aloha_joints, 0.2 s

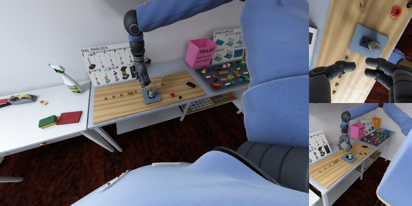R joints 114 24 -114 111 -70 16 -29, 695 -49 140, -1 1 -100, -91 -41 1, 21, tips 0 -23 158, 15 21 159, -15 21 159. Torso joints 629. Base. Camera 130 -20 637, 60 -13 -79, -21 -98 0
[1.982, 0.427, -1.986, 1.940, -1.214, 0.271, -0.507, 0.14, 0.000, -0.023, 0.158, 0.015, 0.021, 0.159, -0.015, 0.021, 0.159, 0.629, 0.000, 0.000, 0.000]

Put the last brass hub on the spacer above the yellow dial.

[1.925, 0.355, -1.978, 1.864, -1.207, 0.238, -0.409, 0.13, 0.000, -0.021, 0.158, 0.015, 0.019, 0.160, -0.015, 0.020, 0.159, 0.629, 0.000, 0.000, 0.000]
